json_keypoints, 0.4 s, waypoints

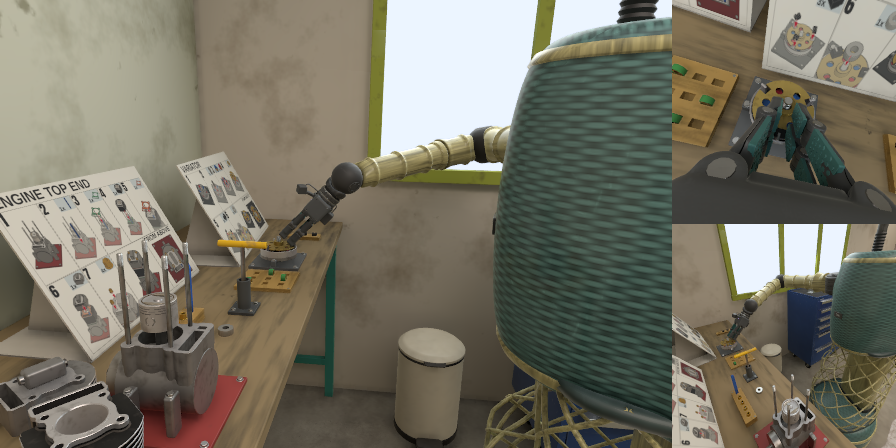R 761 -299 84, 65 21 -73, 31 -95 0, 16. Base. Camera 164 753 422, 39 -89 -24, -92 -40 2
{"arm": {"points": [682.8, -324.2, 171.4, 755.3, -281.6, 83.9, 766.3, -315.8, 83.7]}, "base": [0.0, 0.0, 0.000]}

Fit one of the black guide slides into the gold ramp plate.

{"arm": {"points": [682.9, -324.1, 172.1, 753.2, -275.1, 84.4, 768.4, -323.6, 84.1]}, "base": [0.1, 0.0, 0.000]}
